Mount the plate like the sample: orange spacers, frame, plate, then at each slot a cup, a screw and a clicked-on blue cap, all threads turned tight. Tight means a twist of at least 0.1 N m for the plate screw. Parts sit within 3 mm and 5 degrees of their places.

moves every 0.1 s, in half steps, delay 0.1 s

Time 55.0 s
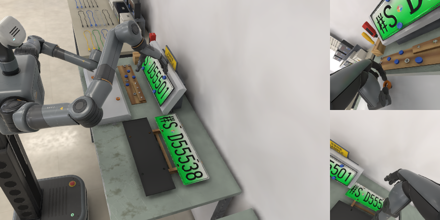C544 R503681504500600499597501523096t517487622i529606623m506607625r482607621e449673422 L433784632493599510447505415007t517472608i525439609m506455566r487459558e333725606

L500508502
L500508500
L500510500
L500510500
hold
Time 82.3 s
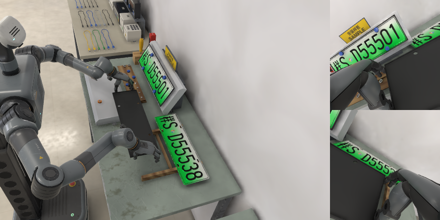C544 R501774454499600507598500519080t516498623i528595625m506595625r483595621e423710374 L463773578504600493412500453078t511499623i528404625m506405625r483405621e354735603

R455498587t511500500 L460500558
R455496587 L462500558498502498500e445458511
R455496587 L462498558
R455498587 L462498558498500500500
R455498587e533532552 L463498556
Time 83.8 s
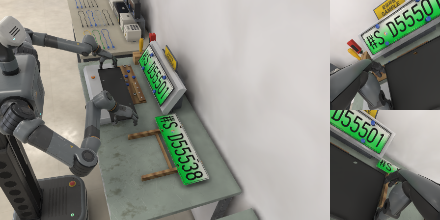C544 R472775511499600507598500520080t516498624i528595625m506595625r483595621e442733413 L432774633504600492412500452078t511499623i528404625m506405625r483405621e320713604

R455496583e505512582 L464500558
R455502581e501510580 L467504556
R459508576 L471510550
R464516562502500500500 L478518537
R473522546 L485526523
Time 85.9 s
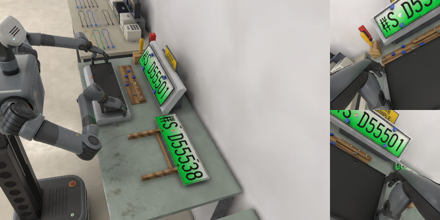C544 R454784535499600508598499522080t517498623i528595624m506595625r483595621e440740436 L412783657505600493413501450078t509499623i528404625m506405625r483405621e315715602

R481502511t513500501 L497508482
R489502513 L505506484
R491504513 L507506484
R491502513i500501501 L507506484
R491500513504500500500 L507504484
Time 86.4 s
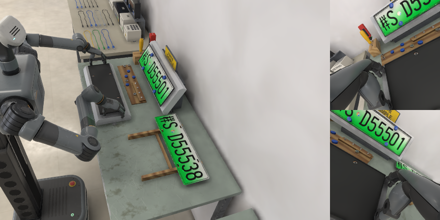C544 R452786535499600508598499522081t516498624i528595624m506595625r483595621e439741435 L410785656505600493413501450077t509499623i528404625m506405624r483405621e313715600

Ri500501500e501498510 L507504482
hold
hold
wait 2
R494498508 L505504490
R496498502 L502504496
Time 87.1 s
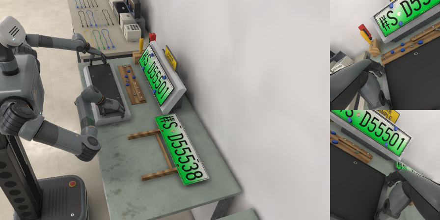C544 R452786535500600508598499522081t517498624i528595625m506595624r483595621e440741435 L410785656505600494413501450078t509499623i528404625m506405624r483405621e313716600

R498494496 L500500502
R500488494m500499500 L500494506
R502476496 L500480506
R500462498t505500499i500499500 L500464504
R500448500t503501499 L500452500t503503500i500499499
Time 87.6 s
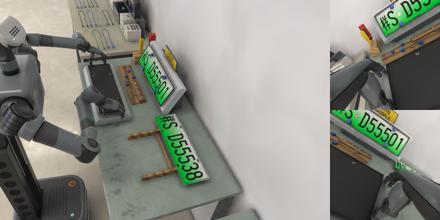C544 R452784533499600509597499523081t524498624i528596625m506595625r483595621e440740433 L409783658505600492413501451077t514500623i528406625m506405624r483405621e313715600

R498444500t501500499e513480509 L500450500t503503500
R498454500t500499500 L500460500t503504500i500499500
R500470500t498499500 L500472498t504503500
R500482500t496499500 L500484498500498500500t504503500
Rt494500500 Lt501500500
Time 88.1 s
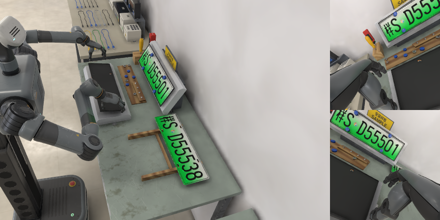C544 R452773533499600510598499522080t524498623i528595625m506595625r483595621e443737434 L409772658505600492413501451081t517502624i528405625m506405624r483405621e312712600

Rt494500500 Lt498499500
hold
hold
R500500500
B504500501
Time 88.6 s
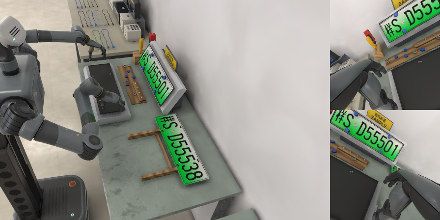C544 R452772533499600509598499522080t517498623i528595625m506595625r483595621e443737434 L409772658505600492413501450081t517502623i528405625m506405624r483405621e312712600

B517500505
B532500509
B544500507
B547499504
B542499504
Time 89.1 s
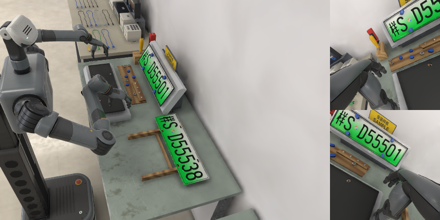C544 R463772542499600509597499526080t517498623i528595625m506595625r483595621e456737441 L415772664506600493416501446081t517502623i528405625m506405624r483405621e318712602

B530499504
B513499501
hold
hold
hold
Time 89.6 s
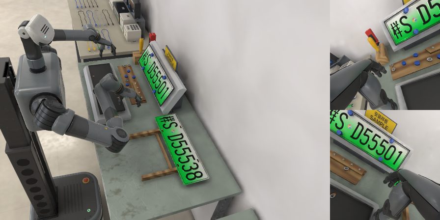C544 R473772545498600509596499526080t517498623i528595625m506595625r483595621e469737445 L425772667505600492416501446081t517502623i528405625m506405624r483405621e330712605

hold
hold
hold
hold
hold
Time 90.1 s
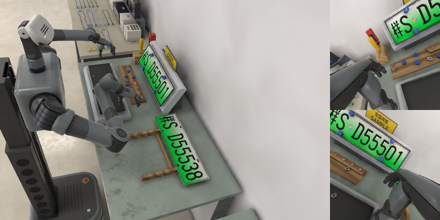C544 R473772545498600509596499527080t517498623i528595625m506595625r483595621e469737446 L424772668505600492416500446081t517502623i528405625m506405624r483405621e329712605

hold
B500500500
Re482528501
Re462556504
Re451564507
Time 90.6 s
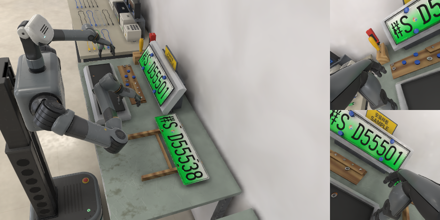C544 R473772545498600509596499527080t517498623i528595625m506595625r483595621e468739446 L424772668505600493416500446081t517502623i528405625m506405624r483405621e329712605

Re447560509
Re445556513
Re459540510
hold
hold
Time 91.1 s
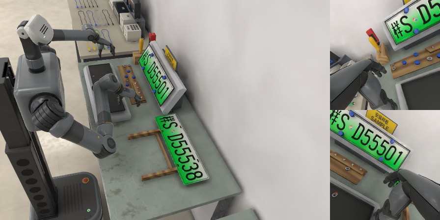C544 R473772545498600509596499527080t517498623i528595625m506595625r483595621e455754448 L424772668505600493416501446081t517502623i528405625m506405624r483405621e329712605

R517500489 L509500483
R537500478498500502500 L522500463
R562500464496498506500 L536498438498502500500
R581500453496498506500 L547498421
R589500447496498506500 L551498411498502500500e502496502
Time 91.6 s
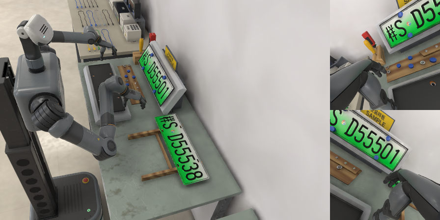C544 R483772540496600507596502528080t517498623i528595625m506595625r483595621e456753444 L429772658505600492416500446081t517502623i528405625m506405624r483405621e329712604

R591500447496498506500 L554498407498504498500
R593498447496498506500 L554500407498504498500
R591498447496498506500 L554500409
R591498449496498506500 L554498409498502500500
R593500449496498506500 L554498409496504500500e531502518
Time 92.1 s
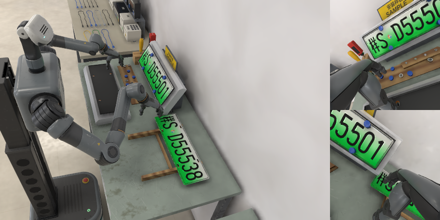C544 R507772525489599503595509530080t517498623i528595625m506595625r483595621e460749434 L444772633506599491415500448081t517502623i528405625m506405624r483405621e331713606

R593500447496498506500 L554500409e537502520
R591500447494498506500 L554500409498504498500e543506521
R591498447494498506500 L554498409498504498500e551510521
R591498447496498506500 L554498409e557514521
R591500449496498506500 L554500409498502500500
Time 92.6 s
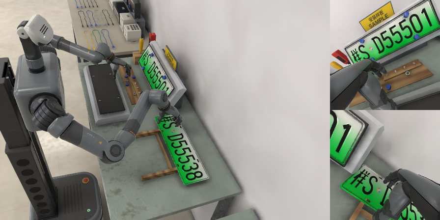C544 R532772510483599497594517531080t517498623i528595625m506595625r483595621e466741431 L458772609506599490413500450081t517502623i528405625m506405624r483405621e342715611

R591502449496498506500 L554500409498504500500
R589510449496498506500 L554498409496504498500
R583522453496498504500 L554498409
R560542466496500502500 L554498409498504500500
R535558482 L554498409498504500500
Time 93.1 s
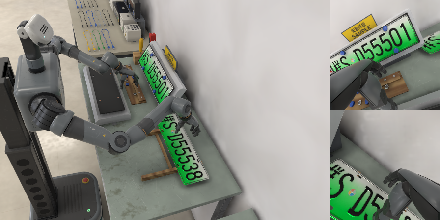C544 R555775497477597493592524532080t517498623i528595625m506595625r483595621e472731436 L472772584506599488412500452081t517502623i528405625m506405624r483405621e361727613

R514552493 L554498409498504498500
R502532498 L554498407
R498516500 L552498409498502500500e592538467
R498506500500500500500 L552500409498504500500e588530463
L555512413e583528457
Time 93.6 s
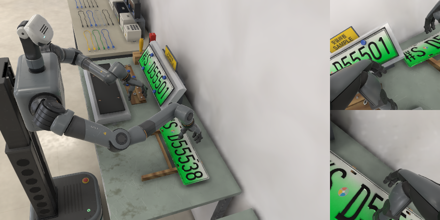C544 R558785495477597493592524531080t517498623i528595625m506595625r483595621e472732440 L487772559506599486411499454081t517502623i528405625m506405624r483405621e385741606

R500498500 L555524423498502498500e571526454
L545544449e544522463
L534554474
L518548493
L508530502
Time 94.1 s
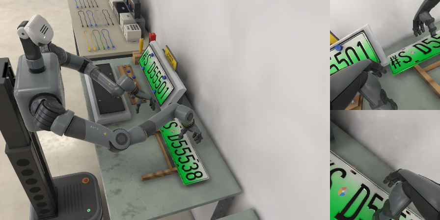C544 R558785495477597493592524532080t517498623i528595625m506595625r483595621e472732440 L499780544506599485410499456081t517502623i528405625m506405624r483405621e401747595

L502514504
L500504500
hold
hold
hold
R500514500
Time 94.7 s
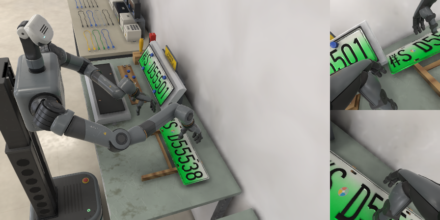C544 R558784495477597493592524532080t517498623i528595625m506595625r483595621e472732440 L500785545507599485410499456081t517502623i528405625m506405624r483405621e401748594

R500528500
R498534500
R496530500
R488520497
R480508493
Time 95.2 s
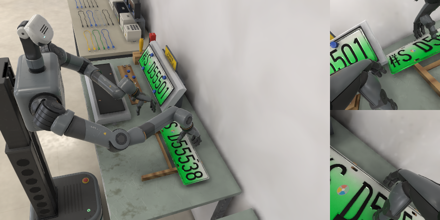C544 R558791495477597493592524532080t517498623i528595625m506595625r483595621e471733442 L500785545507599485410499456081t517502623i528405625m506405624r483405621e401748594

R475502488e492512463
R471498488
R459498484 L500500500
R449498481
R445498479
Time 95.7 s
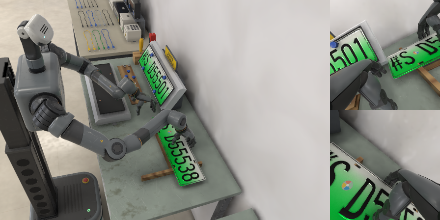C544 R549792492478597493592524532080t517498623i528595625m506595625r483595621e468738432 L500785545506599485410499456081t517502623i528405625m506405624r483405621e401748594

R443498479
R443498481
R445498481
R445498479
R449498481
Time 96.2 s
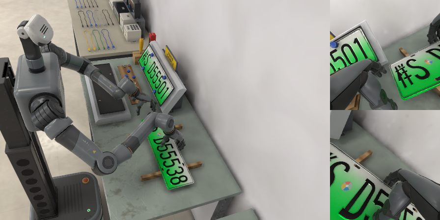C544 R534791486478597493592523532080t517498623i528595625m506595625r483595621e460744418 L500785545507599485410499456081t517502623i528405625m506405624r483405621e401748594

R471494490
R494484498
R504466496500500500500
R509454483
R511466449504502496500e492482459
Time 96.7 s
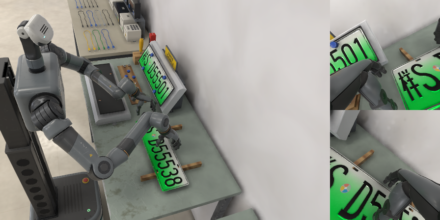C544 R529786484478597493592523532080t517498623i528595625m506595625r483595621e457744413 L500785545507599485410499456081t517502623i528405625m506405624r483405621e401748594

R515484417508504494500e474486436
R518498397510506493500e460490431
R521502391510506493500e454488433
R521504389508506492500
R519504391508506492500
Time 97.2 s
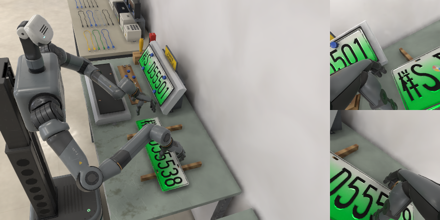C544 R534783460483599501594515529080t517498623i528595625m506595625r483595621e449741398 L500784545507599485410499456081t517502623i528405625m506405624r483405621e401748594

R518504393511508491500
R519504391511508491500
R519504389508506492500
R518504393508506492500
R518508405508506492500
